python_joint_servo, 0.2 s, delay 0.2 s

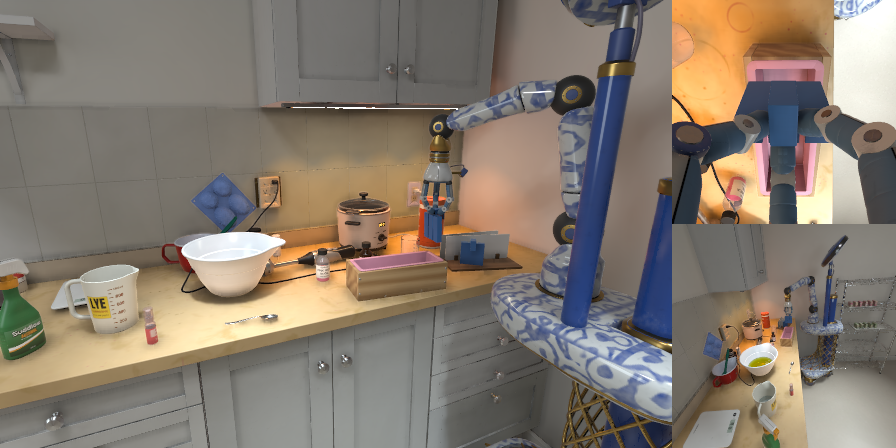R joints -20 3 15 106 0 70 -108, 371 215 244, 1 2 -100, -80 61 1, 13, tips 0 -16 146, 15 7 146, -9 4 145. Torso joints 581. Base. Camera -538 938 497, 89 -38 -25, -39 -92 -1
arm.servo_j([-0.341, 0.059, 0.268, 1.843, -0.003, 1.224, -1.881])
arm.gripper.move(0.013)
arm.move_thumb(0.000, -0.016, 0.146)
arm.move_index(0.015, 0.007, 0.146)
arm.move_middle(-0.009, 0.004, 0.145)
torso.move(0.581)
base.move(0.000, 0.000, 0.000)

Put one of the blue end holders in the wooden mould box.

arm.servo_j([-0.350, 0.089, 0.278, 1.917, -0.020, 1.126, -1.905])
arm.gripper.move(0.000)
arm.move_thumb(0.002, 0.000, 0.137)
arm.move_index(-0.003, -0.011, 0.132)
arm.move_middle(-0.005, 0.001, 0.142)
